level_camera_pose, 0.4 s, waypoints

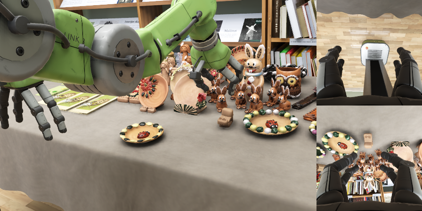R 137 269 830, 28 84 47, -83 -4 56, 55, tips 18 -36 147, 18 35 146, -18 35 146, -18 -35 146. L -299 262 647, 0 100 0, 84 0 -55, 126, tips 18 74 147, 18 -74 147, -18 -74 147, -18 74 147. Camera 403, -4 35 93, 99 10 0
R534567458528584547417496556055t500500500i500500500m500500500r500500500 L425566412500600500584500445126t500500500i500500500m500500500r500500500

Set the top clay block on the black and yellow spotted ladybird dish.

R534576458528584547417496556055 L425575412500600500584500445126
